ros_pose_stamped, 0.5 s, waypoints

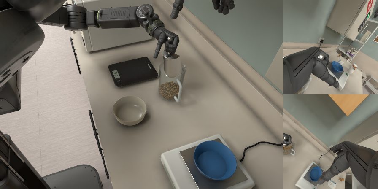R 534 -199 535, 0 0 -100, 100 0 0, 81, tips 13 -10 103, 18 89 104, 3 90 105, -11 90 102, -24 88 86. L 580 -12 285, -44 -83 -34, -87 49 -6, 24, tips 3 3 104, 17 -34 55, 4 -32 54, -7 -30 52, -17 -36 86. Camera 287 -555 737, 23 64 -73, 94 -34 -1
right_pose: {position: {x: 0.5337, y: -0.1988, z: 0.5345}, orientation: {x: -0.708, y: -0.707, z: 0.001, w: 0.001}}
right_gripper: {position: 0.0806}
right_thumb: {thumb_x: 0.0125, thumb_y: -0.0103, thumb_z: 0.1033}
right_index: {index_x: 0.0178, index_y: 0.0890, index_z: 0.1043}
right_middle: {middle_x: 0.0033, middle_y: 0.0896, middle_z: 0.1053}
right_ring: {ring_x: -0.0106, ring_y: 0.0899, ring_z: 0.1022}
right_little: {little_x: -0.0237, little_y: 0.0878, little_z: 0.0858}
left_pose: {position: {x: 0.5796, y: -0.0123, z: 0.2846}, orientation: {x: 0.401, y: -0.714, z: 0.310, w: 0.483}}
left_gripper: {position: 0.0239}
left_thumb: {thumb_x: 0.0034, thumb_y: 0.0035, thumb_z: 0.1041}
left_index: {index_x: 0.0169, index_y: -0.0342, index_z: 0.0549}
left_middle: {middle_x: 0.0041, middle_y: -0.0317, middle_z: 0.0545}
left_ring: {ring_x: -0.0067, ring_y: -0.0299, ring_z: 0.0520}
left_little: {little_x: -0.0173, little_y: -0.0355, little_z: 0.0865}

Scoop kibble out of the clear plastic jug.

right_pose: {position: {x: 0.5336, y: -0.1991, z: 0.5345}, orientation: {x: -0.708, y: -0.707, z: 0.001, w: 0.001}}
left_pose: {position: {x: 0.5966, y: -0.0001, z: 0.2155}, orientation: {x: 0.400, y: -0.655, z: 0.318, w: 0.557}}
left_gripper: {position: 0.0259}
left_thumb: {thumb_x: 0.0033, thumb_y: 0.0036, thumb_z: 0.1043}
left_index: {index_x: 0.0174, index_y: -0.0359, index_z: 0.0521}
left_middle: {middle_x: 0.0035, middle_y: -0.0333, middle_z: 0.0490}
left_ring: {ring_x: -0.0068, ring_y: -0.0350, ring_z: 0.0524}
left_little: {little_x: -0.0166, little_y: -0.0340, little_z: 0.0857}
